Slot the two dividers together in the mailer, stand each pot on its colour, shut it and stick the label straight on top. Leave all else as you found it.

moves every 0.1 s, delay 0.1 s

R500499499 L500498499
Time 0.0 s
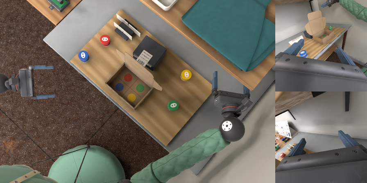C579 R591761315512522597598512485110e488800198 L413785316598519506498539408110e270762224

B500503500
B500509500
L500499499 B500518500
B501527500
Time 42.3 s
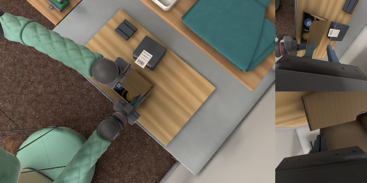C579 R506804303565529570427499568002e389796168 L490773319521596520562471573040e367741363

hold
L498499501500500501500
hold
hold
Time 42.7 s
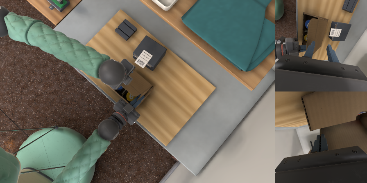C579 R506804303565529570427499569002e389796168 L490773319518596520565473571040e369740363

hold
R499499499500500500490 L495503494
L491509491499500500500
L489516489498500501500
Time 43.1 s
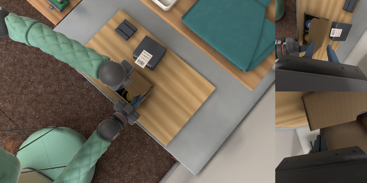C579 R506804303565529570427499568001e389796168 L489775317518596520565473571040e369742362

L490521490497500503500
L493525493496500504500
L497525498496500503500
L501522503497500502500
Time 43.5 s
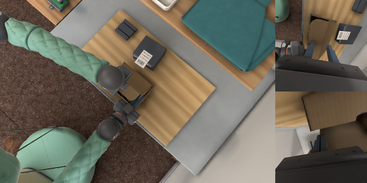C579 R506804303565529570427499568001e389796168 L486785314514598515566480572040e367747360

R499498500500501500517 L503518505498500502500
L502509504
hold
R499498499
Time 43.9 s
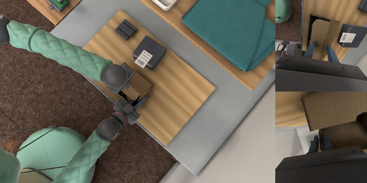C579 R506804303566529570427499569018e388796169 L488790315512599513566483573040e367748358

R498498498 L499499500
R493496492 L499501501
R486492485e495495484 L500504501
R477487473e489488470 L499506500
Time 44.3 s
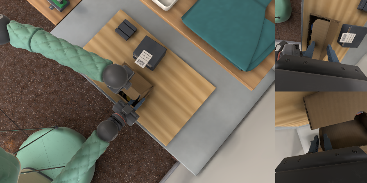C579 R504803300566529569428499569018e386795165 L488791316512598513566483573040e367748358

R473484465500499502500e487484462 L498509498
R486486467497495512500e516489460 L495514496502500498500
R508490478495490523506e553500471 L493519493504500496500
R529492493496488529500e572512497 L493521493508500493500
